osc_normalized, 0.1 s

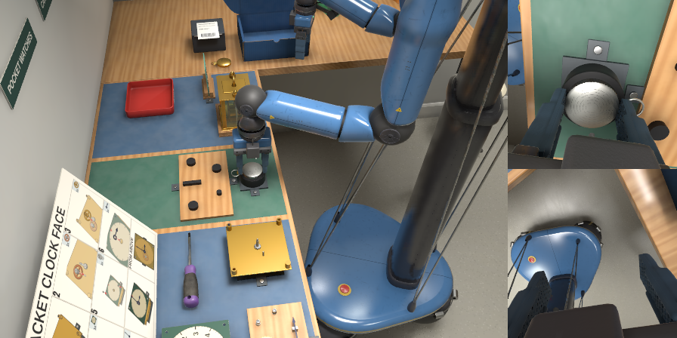R 358 -278 982, 0 0 -100, 0 -100 0, 94. L 402 207 901, 0 0 -100, 95 32 0, 54. Base. Camera 172 1030 1798, 18 -66 -73, -97 -25 -1

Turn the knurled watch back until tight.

[0.000, 0.000, 0.000, 0.000, 0.000, 0.000, -1.00, 0.001, -0.005, 0.000, 0.000, 0.000, -0.327, -0.03, 0.000, 0.000, 0.000]
